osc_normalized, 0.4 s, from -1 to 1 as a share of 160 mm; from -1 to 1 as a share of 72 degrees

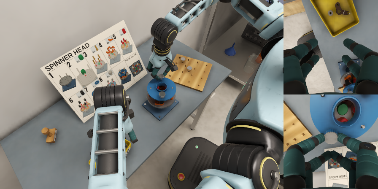R 436 -35 161, 8 -3 -100, 36 93 0, 17, tips 19 -16 130, 19 17 131, -19 4 126, -19 -5 126. L 386 275 175, 0 0 -100, 91 -42 0, 46, tips 19 31 131, 19 -31 131, -19 -32 131, -19 31 131. Base. Camera 184 406 739, 36 -44 -82, -82 -57 -5

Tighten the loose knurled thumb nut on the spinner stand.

[-0.089, -0.046, 0.000, 0.000, -0.001, -0.706, 0.96, 0.000, 0.000, 0.000, 0.000, 0.000, 0.000, 0.000, 0.000, 0.000, 0.000, 0.000, 0.000, 0.000, 0.000, 0.000, 0.000, 0.000, 0.000, 0.18, 0.000, 0.000, 0.000, 0.000, 0.000, 0.000, 0.000, 0.000, 0.000, 0.000, 0.000, 0.000, 0.000, 0.000, 0.000]
